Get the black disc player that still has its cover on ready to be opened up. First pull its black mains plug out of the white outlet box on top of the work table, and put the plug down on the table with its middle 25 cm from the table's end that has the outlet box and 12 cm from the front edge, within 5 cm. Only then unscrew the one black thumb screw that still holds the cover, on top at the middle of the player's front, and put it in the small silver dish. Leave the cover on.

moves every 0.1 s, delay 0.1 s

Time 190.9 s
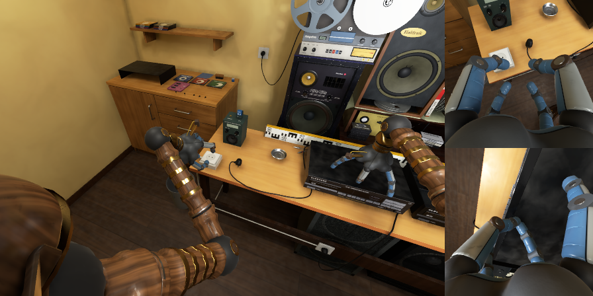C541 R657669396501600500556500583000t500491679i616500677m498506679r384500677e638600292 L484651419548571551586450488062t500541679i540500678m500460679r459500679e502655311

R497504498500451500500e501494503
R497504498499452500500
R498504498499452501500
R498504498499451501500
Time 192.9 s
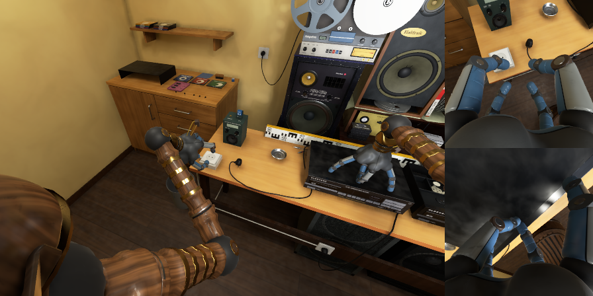C541 R657669395500600500453500412000t500491679i616500677m499506679r384500677e642591292 L484651419548571551586450488062t500541679i540500678m500460679r459500679e502655311

hold
hold
R499499499
hold
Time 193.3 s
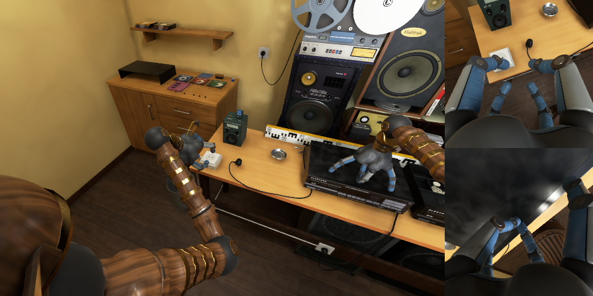C541 R657669395500600500453500412000t500491679i616500677m499506679r384500677e643591291 L484651419548571551586450488062t500541679i540500678m500460679r459500679e502655311

R499499499500510500500
R499499499500530500500t500504498i498500501m501495497r502500501
R499499499500543500500t500503498i505500498m501496497r495500498
R499499499500547499500t500503498i510500495r491500495
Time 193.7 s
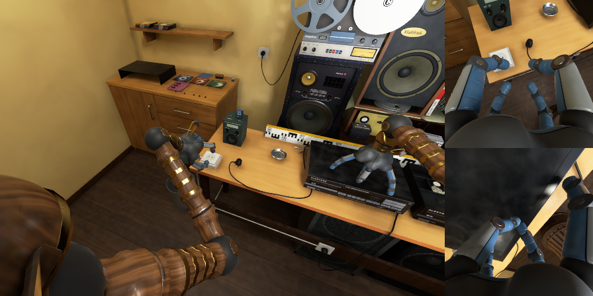C541 R657669395500600500429500429000t500491679i616500677m499506679r384500677e642591291 L484651419548571551586450488062t500541679i540500678m500460679r459500679e502655310

R498499499500548499500t500503498i512500494m501496497r488500494
R498499499500547500500i510500495r490500495
R499499499500547500500i506500496r493500496e494501506
R499499499500547500500t500502498i504500498
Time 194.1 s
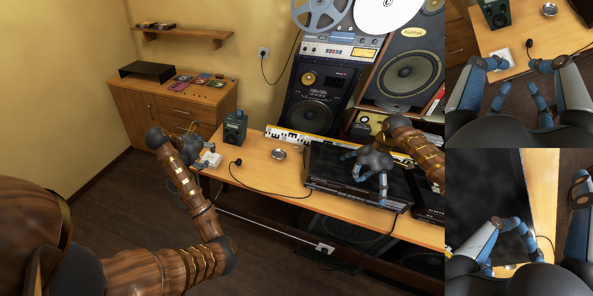C541 R657669395500600500400500503000t500491679i629500670m500507679r371500670e641594291 L484651419548571551586450488062t500541679i540500678m500460679r459500679e502655311

R499499499500547500500m500496498r498500499
R498499499500547500500i502500499r498500499
R499499499500548500500e494502505
R499499499500548500500
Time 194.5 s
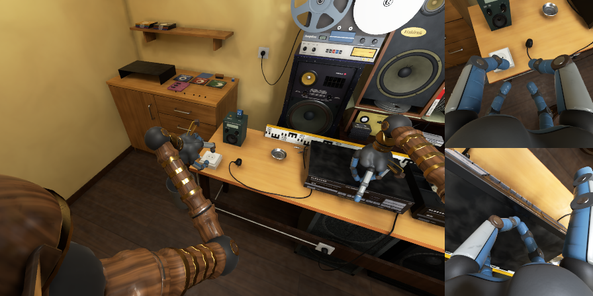C541 R656669395500600500428500569000t500490678i631500669m499507678r369500669e640596291 L484651419548571551586450488062t500541679i540500678m500460679r459500679e502654311

R500499498500547500500
R499499498500547500500
R499499499500547499500e494502505
R498499499500547499500
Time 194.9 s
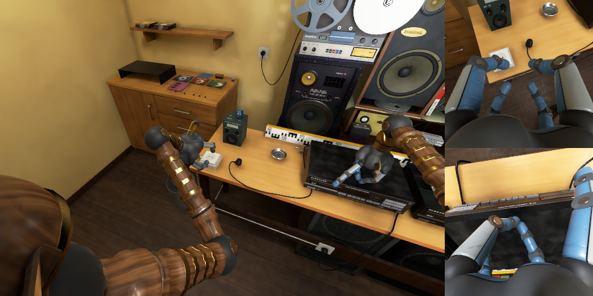C541 R657669395500600500492500600000t500490678i631500669m499507679r369500669e639598291 L484650419548571551586450488062t500541679i540500678m500460679r459500679e502654311

R499498499500547500500
R499499499500547500500m501497498
R499499499500547500500e493502504
R498499499501547500500
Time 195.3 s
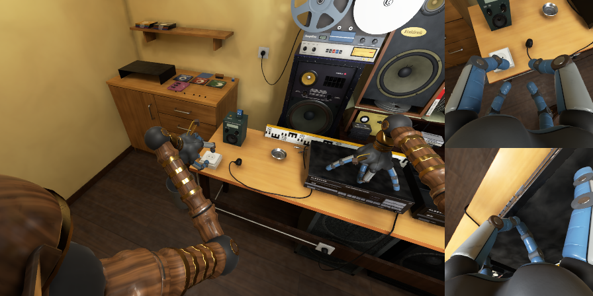C541 R657668395500600500552500585000t500490678i631500669m499507678r369500669e638600292 L484650419548571551586450488062t500541679i540500678m500460679r459500679e502654311

R499499498500547500500
R498499499500547500500e493502506
R499499499500547500500
R499499499500547500500
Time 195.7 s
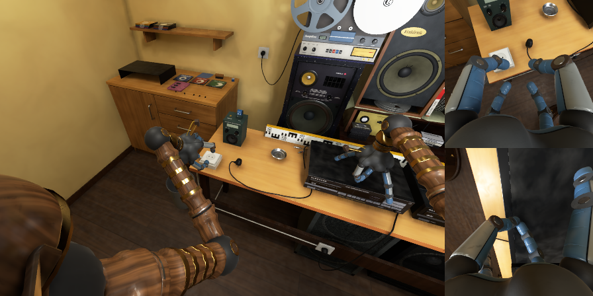C541 R657668395500600500598500520000t500490678i631500669m500507678r369500669e637602292 L484651419548571551586450488062t500541679i540500678m500460679r459500679e502654311

R499499499500547499500m500497498e487510505
R499499499500548499500
R498500499500549500500t500502499
R499499499500549499500
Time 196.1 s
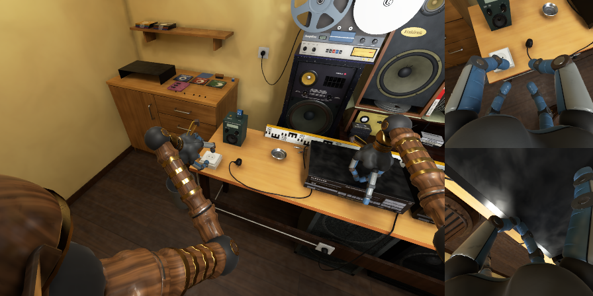C541 R657669395500600500586500449000t500490678i631500669m499507678r369500669e633607293 L484651419548571551586450488062t500541679i540500678m500460679r459500679e502654311

R498499499500549499500
R498499498500549500500
R499499498501549500500
R499499499500549499500
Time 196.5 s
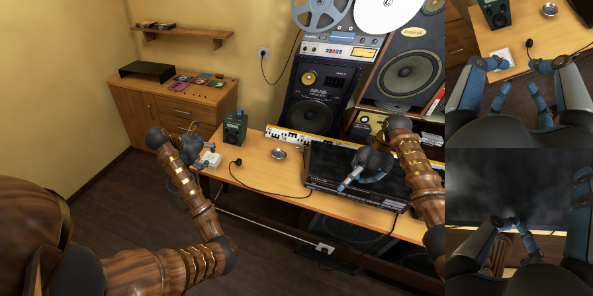C541 R657668395499600500536500407000t500490678i631500669m499507678r369500669e630610294 L484651419548571551586450488062t500541679i540500678m500460679r459500679e502654311

R499501499500536499500
R499504499500516499500
R499505499500490500500
R499503499500466500500t500504498i501500499m501495497r499500499e504491502
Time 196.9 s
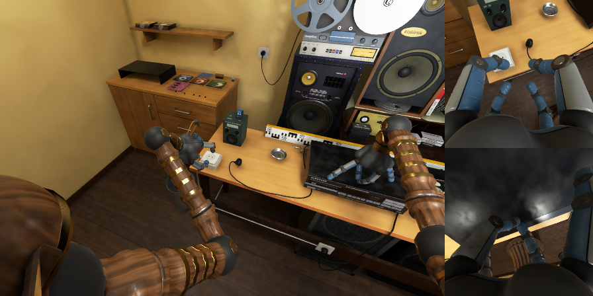C541 R657669395500600500502500400000t500490678i631500669m499507678r369500669e628612295 L484650419548571551586450488062t500541679i540500678m500460679r459500679e502654311

R499503499500453500500t500507496i497500501m501490495r503500502
R500503500500449500500t500509496i494500504m500489494r506500504e510486499
R499503500500449500500i492500505m500489494r508500505
R499503499500449500500t500508496i492500505m501488494r508500504
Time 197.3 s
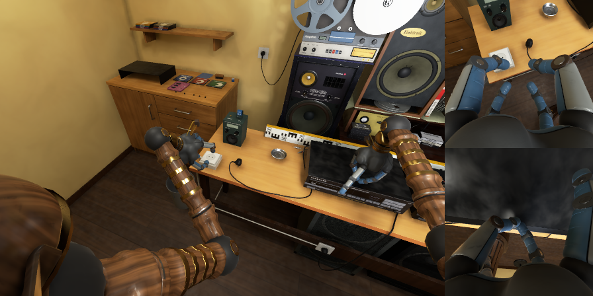C541 R657669395501600500561499420000t500492678i628500671m499506678r372500671e632609294 L484651419548571551586450488062t500541679i540500678m500460679r459500679e502654311

R498503499500449501500i493500504r506500503e504491501
R498503499500450501500i495500503r505500503
R498504499500451501500t500508495i496500502m501487493r506500503
R498504500500451501500r505500502
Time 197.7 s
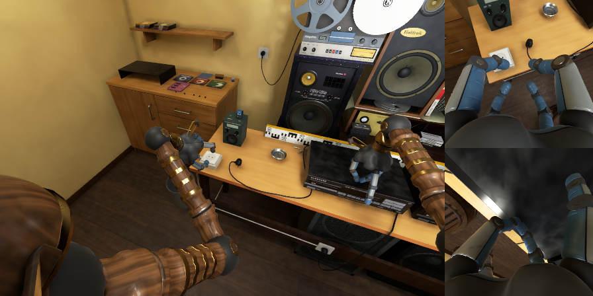C541 R657669395501600500599499483000t500492678i620500675m499506678r379500675e635606293 L484651419548571551586450488062t500541679i540500678m500460679r459500679e502654311

R498504500500451500500r503500501e502492502
R497504499500452500500i498500500r502500500
R497503498500452501500
R497504499499451501500i498500501
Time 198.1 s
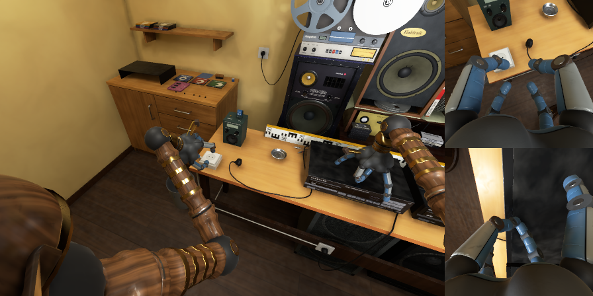C541 R657669395501600500580499560000t500492678i617500676m499506678r385500677e637603292 L484651419548571551586450488062t500541679i540500678m500460679r459500679e502654311

R497504499499451501500
R497504498500451501500e501493503
R497504498500452500500
R498504498499452500500
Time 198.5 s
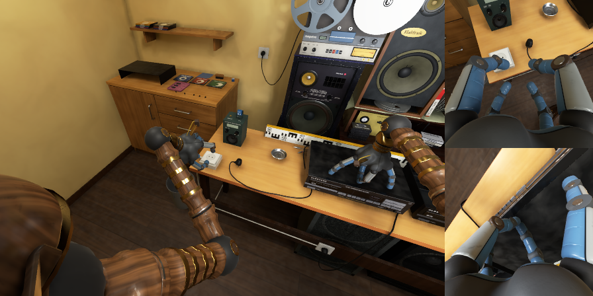C541 R657669396501600501528499596000t500491678i616500677m498506678r385500677e638601292 L484651419548571551586450488062t500541679i540500678m500460679r459500679e502655311

R498503498499451501500
R498503498499451501500
R498504497500452500500e501494504
R498504497500452500500 L499499499
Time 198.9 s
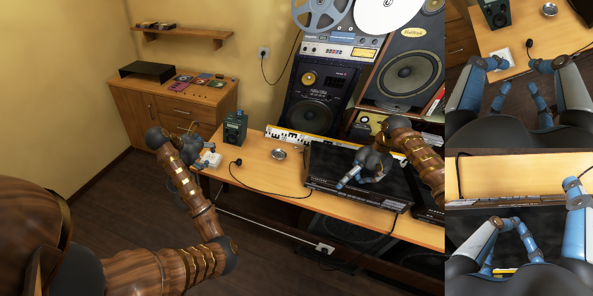C541 R657669396500600500457500590000t500491679i616500677m498505678r385500677e639599292 L484651419548571551586450488062t500541679i540500678m500460679r459500679e502655311

R499503497499451500500
R499503498499451500500
R499504498500452500500
R499503497500452500500e500495503
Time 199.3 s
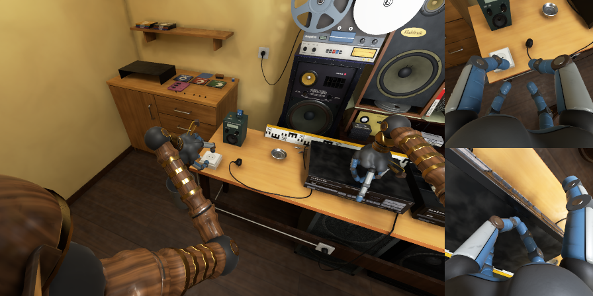C541 R657669396500600500405500531000t500491679i616500677m499505678r385500677e640596292 L484651419548571551586450488062t500541679i540500678m500460679r459500679e502654311

R500503498499451500500
R500504498499451500500
R500503498500452500500
R500503498500452500500e498497503
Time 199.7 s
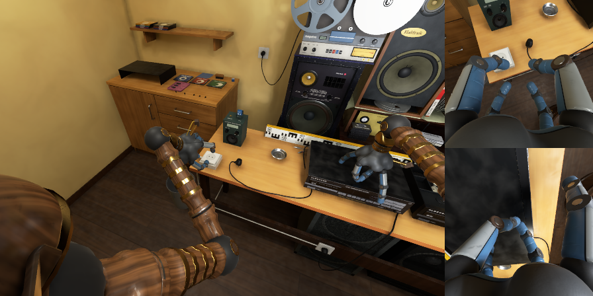C541 R657669395500600500405500468000t500491679i616500677m499505678r385500677e641594292 L484651419548571551586450488062t500541679i540500678m500460679r459500679e502654311

R500504498500452500500
R500503498500452500500e500489505
R500501499500466500500
R500498499500485500500
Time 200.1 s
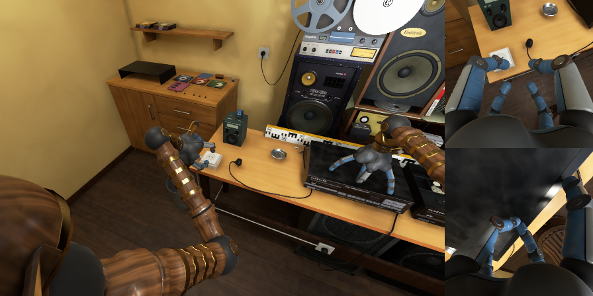C541 R657669395500600500448500415000t500491679i616500677m499505678r385500677e642591292 L484651419548571551586450488062t500541679i540500678m500460679r459500679e502655311

R500497499
hold
R499497498
hold
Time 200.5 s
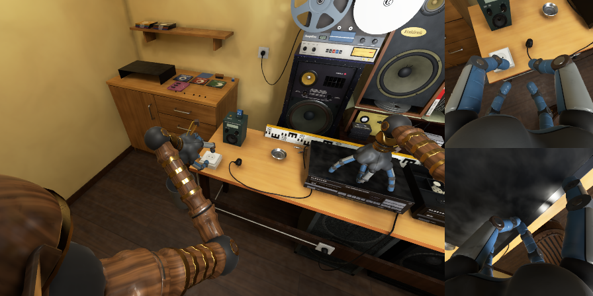C541 R657669395500600500454500411000t500491679i616500677m499506678r385500677e643590291 L484651419548571551586450488062t500541679i540500678m500460679r459500679e502654311

R499498499500501500500t500509495
R499499499500515500500
R499499499500534500500
R499499499500544500500
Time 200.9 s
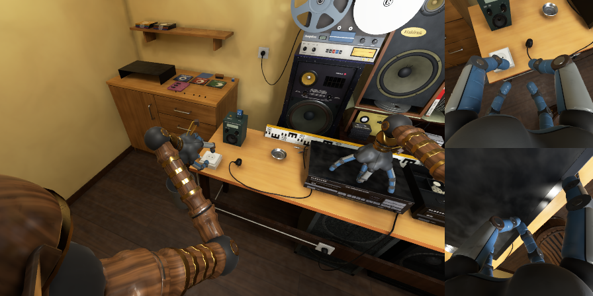C541 R657668395500600500439500420000t500491679i616500677m499506678r385500677e642590291 L484651419548571551586450488062t500541679i540500678m500460679r459500679e502654311

R499499499500547500500t500503498i498500501m501496497r502500501
R498500499500547500500i505500497m501497498r495500498e494503504
R498499499500547499500i509500495r490500496
R499498499500548499500t500503498i512500493r488500494
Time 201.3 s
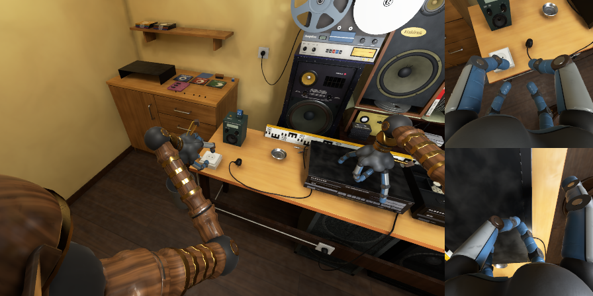C541 R657669395500600500402500479000t500491679i617500677m499506678r383500676e642592291 L484651419548571551586450488062t500541679i540500678m500460679r459500679e501654311

R499499499500548500500i510500494m501497498r490500495
R499500499500547500500i507500496r493500496e494501505
R498500498500547500500i505500498
R499498499500547500500i503500499r497500498
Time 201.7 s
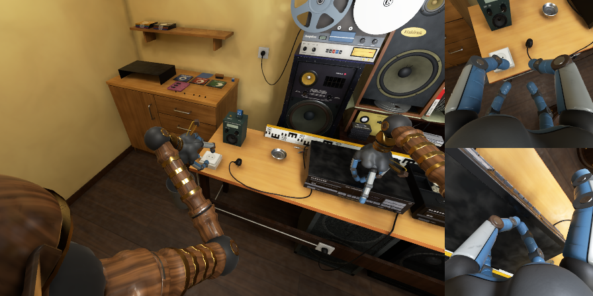C541 R657669395500600500418500558000t500491678i630500669m499507678r371500670e641594291 L484651419548571551586450488062t500541679i540500678m500460679r459500679e502654311

R499499499500547500500t500502499i501500499
R499499499500547500500e494502505
R499499499500547500500
R499499498500547500500
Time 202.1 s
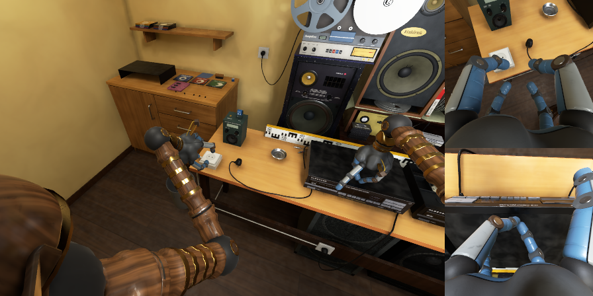C541 R657668395500600500468500595000t500490679i630500669m499507678r369500669e640596291 L484651419548571551586450488062t500541679i540500678m500460679r459500679e502654311

R499499498500547500500i501500500
R499499499500547499500e494502505
R499499499500548499500m500497498
R499499499500547500500
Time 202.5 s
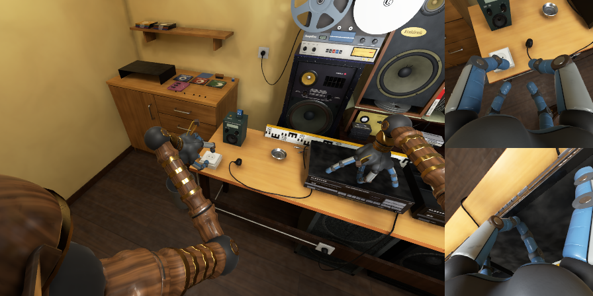C541 R657668395501600500548500588000t500490679i632500669m500507678r369500669e639599292 L484650419548571551586450488062t500541679i540500678m500460679r459500679e502654311

R499499499501547500500
R498499499500547500500e493502504
R498499499500547500500
R499499499500547500500
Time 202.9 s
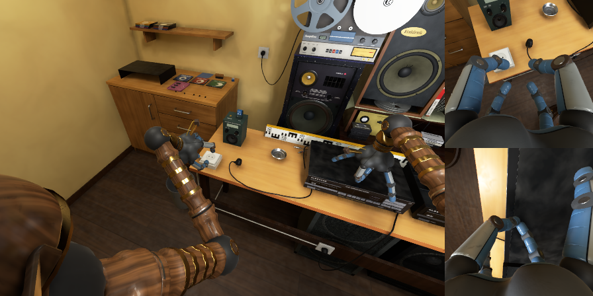C541 R657668395500600500594500534000t500490679i632500669m499507678r369500669e637601292 L484651419548571551586450488062t500541679i540500678m500460679r459500679e501654311

R499499498500547500500
R499499498500547500500e494503504
R499499499500547499500
R499499499500547499500
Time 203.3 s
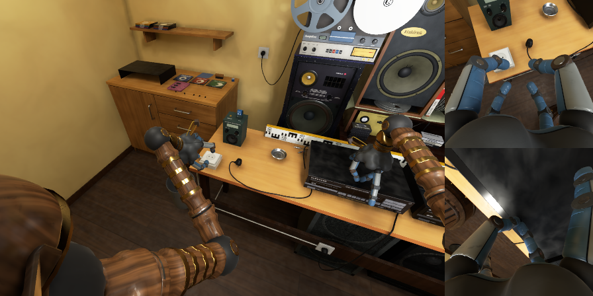C541 R657668395500600500596500472000t500490679i632500669m499507678r369500669e636603292 L484651419548571551586450488062t500541679i540500678m500460679r459500679e502654311

R498499499501547500500e494504504
R498499499501547500500
R499499499500548499500
R499499499500548500500e486508509
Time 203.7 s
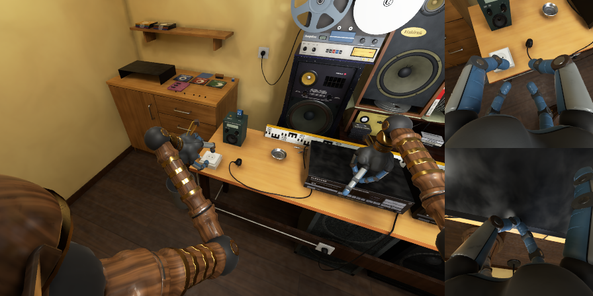C541 R657668395500600500545500411000t500490679i632500669m499507678r369500669e633607293 L484651419548571551586450488062t500541679i540500678m500460679r459500679e501654311

R499499499500548500500
R498502498500536500500
R499504499500516499500
R499505499500490499500
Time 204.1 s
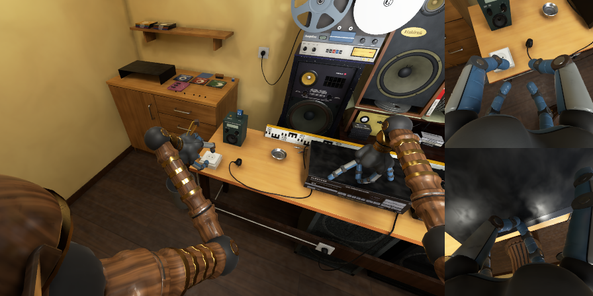C541 R657669395500600500495500400000t500490679i632500669m499507678r369500669e630610294 L484651419548571551586450488062t500541679i540500678m500460679r459500679e502654311

R499503499500466499500t500504497i501500499m501494497r499500499
R499503500500453500500t500508496i497500502m501490495r503500502e505489502
R499503500500449500500t500509496i494500504m501489494r508500505e508486501 L500500500
R500503499500449500500i492500505m501488494
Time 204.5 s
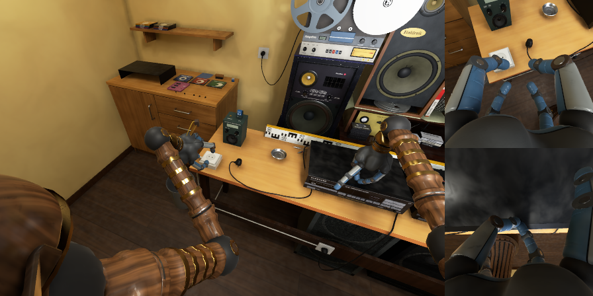C541 R657670395501600500553500415000t500491678i630500670m499506678r371500670e633608294 L484651419548571551586450488062t500541679i540500678m500460679r459500679e502655311

R499503500500450500500i493500504r508500505
R499503500500451501500i495500503r507500503
R498504500500451501500t500508495i495500502m501488493r505500503e503491502
R498504500500451500500t500509495i495500502m501487493r504500502
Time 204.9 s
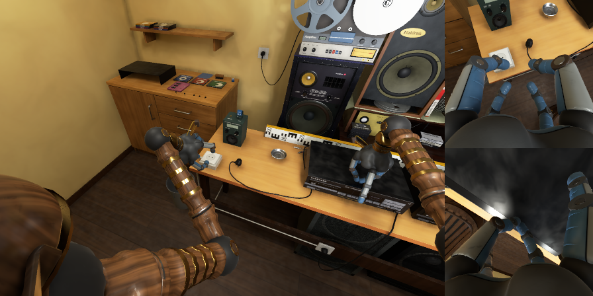C541 R657669395500600500596500473000t500492679i622500674m499506678r380500675e635605293 L484651419548571551586450488062t500541679i540500678m500460679r459500679e502655311

R498504499500452500500r504500502
R497503499500452501500i496500502r503500501
R497504499500451501500
R497504499500451501500i497500501r501500500e501493503
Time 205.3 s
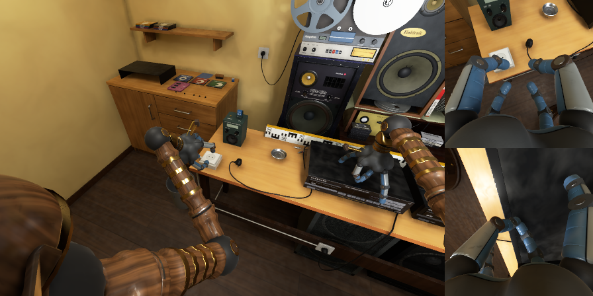C541 R657669395501600500594499535000t500492679i618500676m499506678r384500677e637603292 L484651419548571551586450488062t500541679i540500678m500460679r459500679e502655311

R497504499499451500500e500491504
R497504498499451500500e499493504
R497504498499452501500e498495503
R497504498499452501500e498495504
